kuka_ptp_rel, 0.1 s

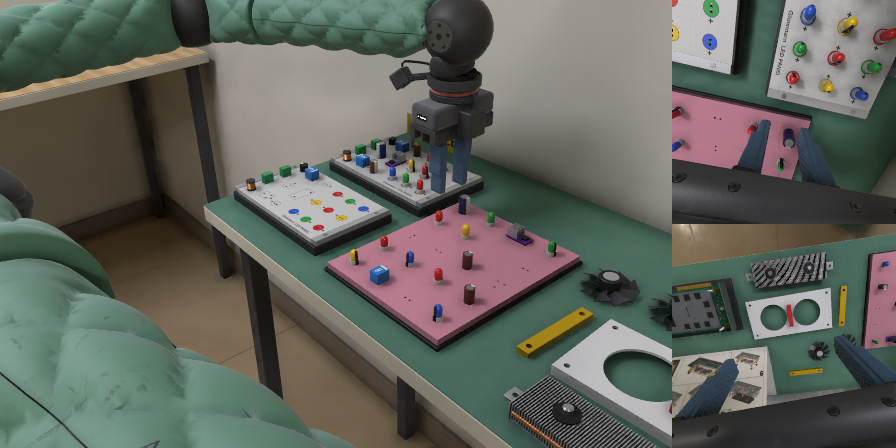R joints 62 87 -35 111 -82 115 -154, 560 -625 247, 0 0 -100, 0 100 0, 110. L joints 89 8 -87 92 89 -93 -12, 704 -215 49, -1 1 -100, 99 -10 -1, 32. Torso joints 487. Base. Camera 47 -723 459, 57 65 -50, 73 -68 -5

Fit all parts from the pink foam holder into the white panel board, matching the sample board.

L: PTP_REL {A1 -0.10, A2 -0.69, A3 -0.01, A4 -0.97, A5 -0.15, A6 0.04, A7 -0.28}
